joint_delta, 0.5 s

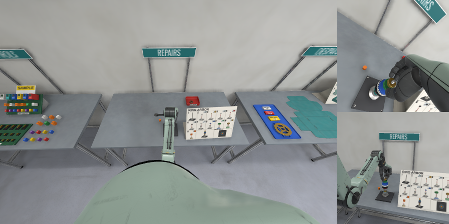R joints 22 13 103 -5 -80 7, 615 -212 191, -1 -1 -100, 87 -49 0, 34, tips 19 29 149, 31 83 150, 8 83 150, -13 48 80. Torso joints 839. Base. Head -18 51. Camera 102 -24 954, 60 -20 -78, -31 -95 0

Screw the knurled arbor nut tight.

R594546433783451062501t500500500i500500500m500500500r500500500 B500500500
